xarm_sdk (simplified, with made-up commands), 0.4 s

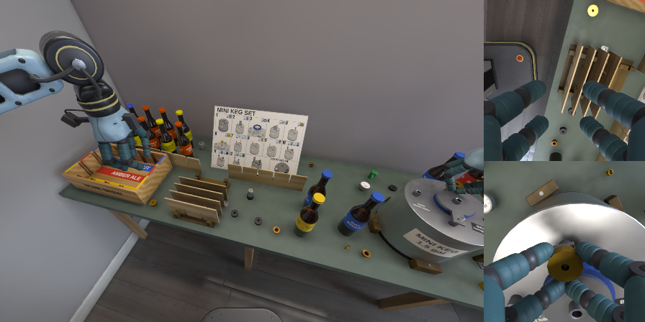R 442 -641 954, 0 -1 -100, -72 -70 0, 17, tips 18 -16 129, 19 17 130, -19 7 127, -19 -7 127. L 439 261 1072, 0 0 -100, 100 0 0, 30, tips 18 23 131, 19 -23 131, -19 -23 131, -19 23 131. Base. Head 0 45. Camera 135 -3 1369, 70 0 -71, 0 -100 0
right.set_servo_cartesian([441.7, -641.0, 953.6, 179.9, -0.4, -45.8])
right.set_gripper_position(131)
right.move_thumb(18.4, -16.4, 129.4)
right.move_index(18.6, 17.0, 129.6)
right.move_middle(-18.6, 7.4, 127.4)
right.move_ring(-18.6, -6.9, 127.4)
left.set_servo_cartesian([438.6, 261.2, 1071.8, 179.9, 0.0, 90.2])
left.set_gripper_position(231)
left.move_thumb(18.4, 23.1, 130.7)
left.move_index(18.6, -23.4, 131.1)
left.move_middle(-18.6, -22.6, 131.1)
left.move_ring(-18.6, 22.6, 130.9)
base.move(0.0, 0.0, 0.0)
head.move(-0.1, 45.0)

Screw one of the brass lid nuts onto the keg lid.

right.set_servo_cartesian([440.5, -639.0, 952.5, 180.0, -0.1, -45.6])
right.set_gripper_position(160)
right.move_thumb(18.6, -20.9, 130.0)
right.move_index(18.6, 19.1, 129.2)
right.move_middle(-18.6, 14.0, 128.5)
right.move_ring(-18.6, -13.4, 128.5)
left.set_servo_cartesian([438.1, 261.7, 1072.1, 179.9, 0.1, 90.2])
left.set_gripper_position(236)
left.move_thumb(18.4, 23.3, 130.8)
left.move_index(18.6, -23.5, 131.1)
left.move_middle(-18.6, -22.9, 131.2)
left.move_ring(-18.6, 23.5, 131.2)
base.move(0.0, 0.1, 0.0)
